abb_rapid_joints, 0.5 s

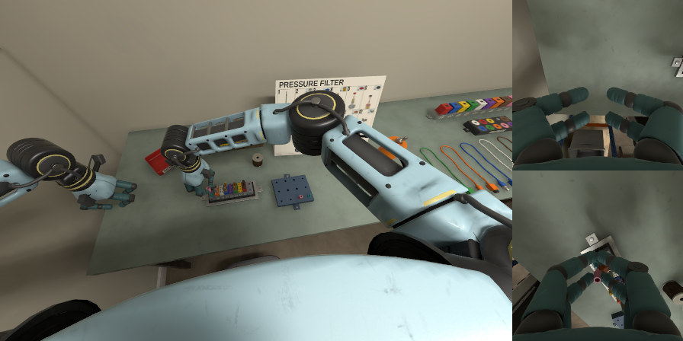R joints 85 -9 -106 71 -90 75 -69, 413 117 93, 0 0 -100, 86 -51 0, 0, tips 19 -7 130, 19 6 130, -19 11 131, -19 -12 131. L joints 92 84 -105 121 -97 79 -52, 382 351 137, 0 0 -100, 0 -100 0, 20, tips 19 18 109, 19 -18 109, -19 -18 109, -19 18 109. Torso joints 798. Base. Head -11 58. Camera 121 -10 623, 52 -10 -85, -19 -98 0
T_ROB_R: MoveAbsJ [85.2,-8.7,-105.6,71.2,-89.6,74.6,-69.1], vmax, fine, tool0;
T_ROB_R: g_MoveTo 0.0;
T_ROB_R: Set_thumb [18.6,-7.4,130.2];
T_ROB_R: Set_index [18.6,5.9,130.3];
T_ROB_R: Set_middle [-18.6,11.1,130.8];
T_ROB_R: Set_ring [-18.6,-12.4,130.7];
T_ROB_L: MoveAbsJ [92.3,84.1,-105.2,120.7,-96.8,78.8,-52.5], vmax, fine, tool0;
T_ROB_L: g_MoveTo 19.8;
T_ROB_L: Set_thumb [18.6,17.9,109.2];
T_ROB_L: Set_index [18.6,-18.1,109.1];
T_ROB_L: Set_middle [-18.6,-17.9,108.6];
T_ROB_L: Set_ring [-18.6,17.5,108.6];
Set_torso [797.8];
Set_base [0.0,0.0,0.0];
Set_head [-10.9,58.2];

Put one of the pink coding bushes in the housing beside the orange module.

T_ROB_R: MoveAbsJ [81.8,-10.9,-107.1,62.9,-90.3,72.6,-74.5], vmax, fine, tool0;
T_ROB_R: g_MoveTo 0.5;
T_ROB_R: Set_thumb [18.6,-5.8,129.4];
T_ROB_R: Set_index [18.6,2.9,128.6];
T_ROB_R: Set_middle [-18.6,6.0,128.9];
T_ROB_R: Set_ring [-18.6,-6.9,128.8];
T_ROB_L: MoveAbsJ [92.3,84.1,-105.2,120.8,-96.8,78.8,-52.5], vmax, fine, tool0;
T_ROB_L: g_MoveTo 19.7;
T_ROB_L: Set_thumb [18.6,17.9,109.3];
T_ROB_L: Set_index [18.6,-18.5,109.2];
T_ROB_L: Set_middle [-18.6,-18.1,108.7];
T_ROB_L: Set_ring [-18.6,17.5,108.1];
Set_base [-0.2,-0.2,0.0];
